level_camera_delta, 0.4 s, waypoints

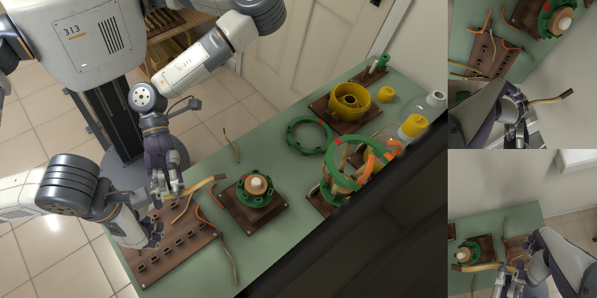R -124 590 219, 38 71 60, 5 63 -78, 14, tips 17 27 106, 18 67 108, 7 43 74, -10 40 66, -21 39 59. L -98 592 265, 27 -19 -94, -4 -98 19, 0, tips 15 -41 123, 23 -54 125, 6 -53 125, -10 -43 56, -22 -42 51. Base. Camera 812, 0 85 53, 100 0 0

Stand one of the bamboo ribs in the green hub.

R480509488548500499501t499500500i500500500m500500500l501500499 L539484502466483538501t508451462i493529483m497528480r500500500l501500500 B500500500
